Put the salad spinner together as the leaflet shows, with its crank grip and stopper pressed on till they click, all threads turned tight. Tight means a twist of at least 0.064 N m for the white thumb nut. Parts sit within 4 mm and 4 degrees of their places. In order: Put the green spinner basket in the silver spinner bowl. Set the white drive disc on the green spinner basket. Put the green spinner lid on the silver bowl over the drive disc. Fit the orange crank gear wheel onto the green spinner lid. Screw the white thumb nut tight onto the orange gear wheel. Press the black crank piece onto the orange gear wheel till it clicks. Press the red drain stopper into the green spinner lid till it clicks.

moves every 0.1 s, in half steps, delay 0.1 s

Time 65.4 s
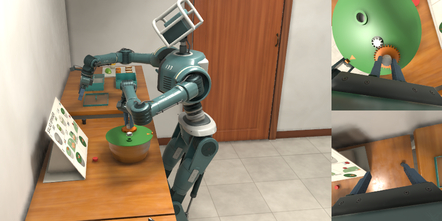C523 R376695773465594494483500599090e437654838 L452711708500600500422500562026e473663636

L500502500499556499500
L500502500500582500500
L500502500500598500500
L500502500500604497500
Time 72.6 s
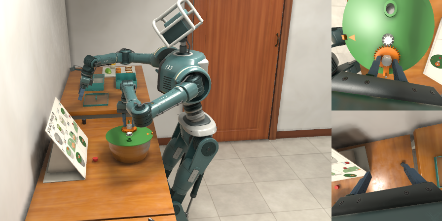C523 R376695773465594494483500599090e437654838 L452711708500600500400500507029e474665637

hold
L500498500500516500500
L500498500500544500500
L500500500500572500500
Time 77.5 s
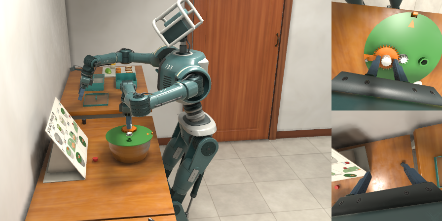C523 R376695773465594494483500599090e437653838 L452711708500600500508500400035e472653636

L500500500500390500500
L500500500500390500500
L500500500499390501500e500504500
L500500500499390501500
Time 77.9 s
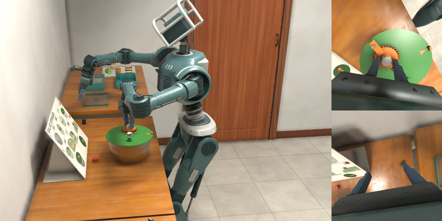C523 R376695773465594494483500599090e437653838 L452711708501600500577500437035e472655636

L500500500499390501500
L500500500500390500500
L500500500500390500500
L500500500499390501500e500502500
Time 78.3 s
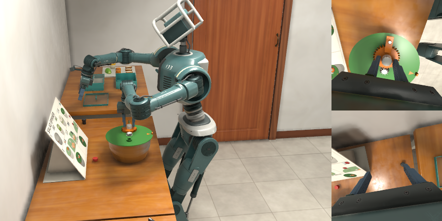C523 R376695773466594494483500599090e437653838 L452711708500600500600500501035e472657636

L500500500499390501500
L500500500499390501500
L500500500500392500500
L500500500500390500500
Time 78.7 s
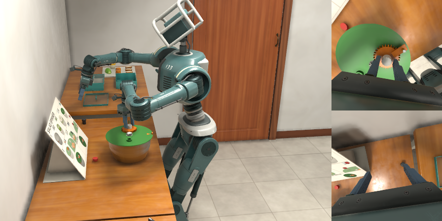C523 R376695773466594494483500599090e437653838 L452711708500600500561500579035e473658636

L500500500499390501500
L500500500499390501500
L501500501499390501500
L500500500500390500500
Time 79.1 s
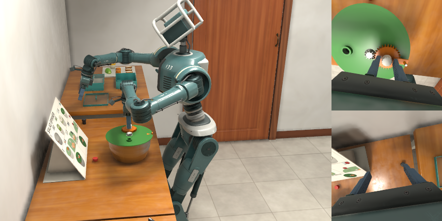C523 R376695773465594494483500599090e437653838 L452711708500600500485500599035e473660636

L499500501500390500500e500506503
L500500500499390499500
L500500500497392500500
L500500500499406501500
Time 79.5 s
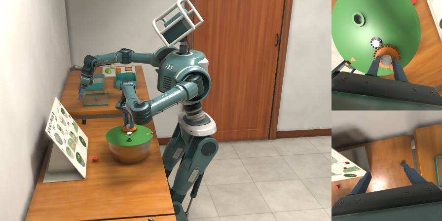C523 R376695773465594494483500599090e437653838 L452711708500600500425500566035e473662636

L500500500499424501500
L500500500500456500500
hold
L500500500500498500500
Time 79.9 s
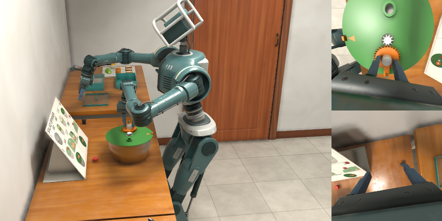C523 R376695773465594494483500599090e437653838 L452711708500600500400500510035e474664637

L501500499500500500489
hold
L500500500
hold
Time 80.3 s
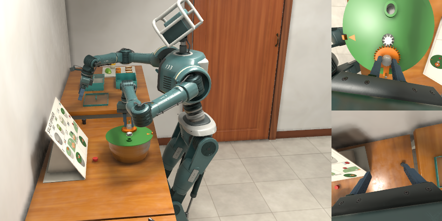C523 R376695773465594494483500599090e437653838 L452711708500600500400500507027e474665637

L500500500500504500500
L500500500500528500500
L500500500500558500500
L500500500501586499500
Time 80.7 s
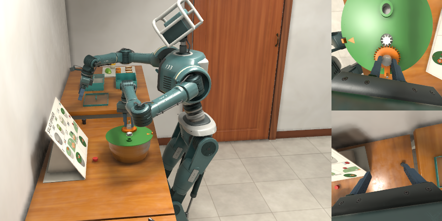C523 R376695773465594494483500599090e437653838 L452711708500600500402500521026e474664637

L500500500501602499500
L500500500501608499500
L500500500500608500500
L500500500500610500500
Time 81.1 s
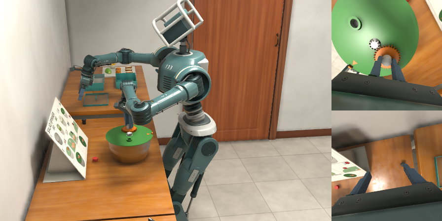C523 R376695773465594494483500599090e437653838 L452711708501600500441500581026e473662636

L500500500501610499500e497482497
L500500500501610499500
L500500500501610499500
L500500500501610499500
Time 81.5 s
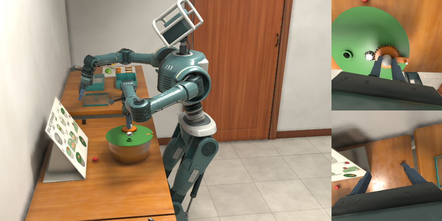C523 R376695773466594494483500599090e437654838 L452711708501600500517500599026e473659636

L500500500503610500500
L500500500503610500500
L500500500501610499500
L500500500500610500500
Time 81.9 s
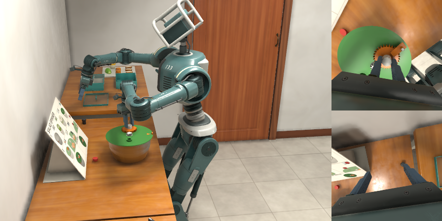C523 R376695773465594494483500599090e437654838 L452711708500600500583500556026e473658636

L500500500501610499500
L500500500501608499500e500488497
L500500500501610499500
L500500500501610499500
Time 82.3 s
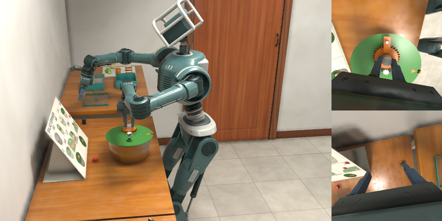C523 R376695773465594494483500599090e437654838 L452711708500600500598500480026e472656636

L500500500501610499500
L499500499500610500500
L499500499500608500500
L500500500501608499500
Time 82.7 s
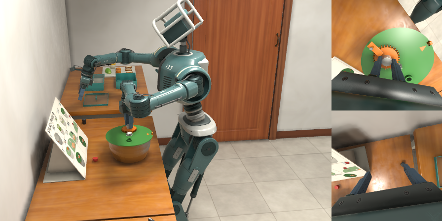C523 R376695773465594494483500599090e437654838 L452711708500600500554500416026e472654636

L500500500501610499500e499488501
L500500500501610499500
L500500500500612500500
L500500500501610499500
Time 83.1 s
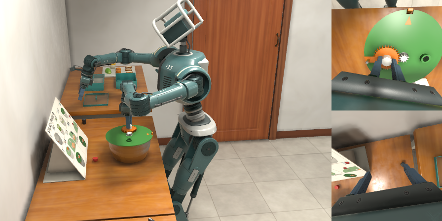C523 R376695773465594494483500599090e437653838 L452711708500600500477500403026e472652636

L500500500501606499500
L500500500501594499500
L500500500500576500500
L500500500500544500500
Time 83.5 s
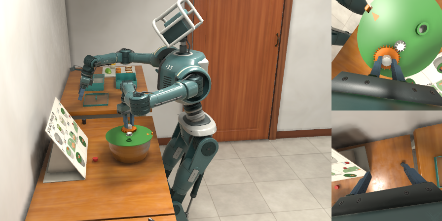C523 R376695773465594494483500599090e437654838 L452711708500600500419500442026e472651636

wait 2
L500500500500500500500
hold
L500500500500500500509
hold
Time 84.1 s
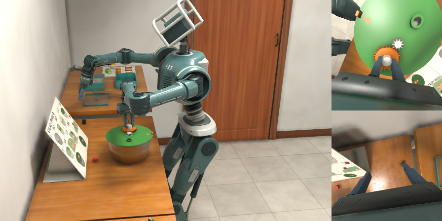C523 R376695773465594494483500599090e437654838 L452711708500600500412500453026e472651636

hold
hold
L500500500500496500500
L500500500500472500500
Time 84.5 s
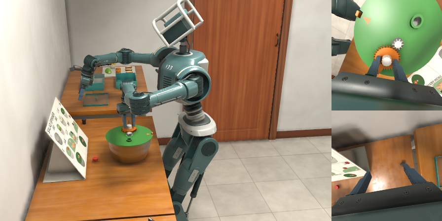C523 R376695773465594494483500599090e437654838 L452711708500600500412500453035e472651636

L500500500500444500500
L500500500500418500500e500498500
L500500500500402500500
L500500500499396501500
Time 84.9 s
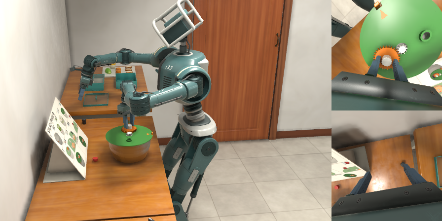C523 R376695773466594494483500599090e437654838 L452711708501600500441500419035e472651636

L500500500499392501500
L501500501499394501500
L501500501500394500500
L500500500500394500500
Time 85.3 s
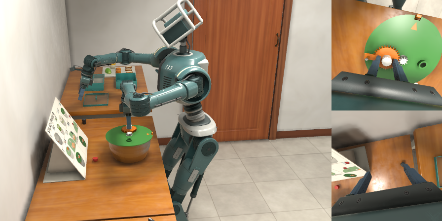C523 R376695773465594494483500599090e437654838 L452711708500600500506500400035e472652636

L499500499499392501500
L500500500499394501500
L501500501500394500500
L500500500500394500500
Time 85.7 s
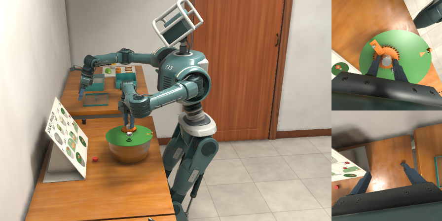C523 R376695773465594494483500599090e437654838 L452711708500600500580500440035e472654636

L499500499499392501500
L500500500499392501500
L501500501499392501500e500502500
L501500501500394500500
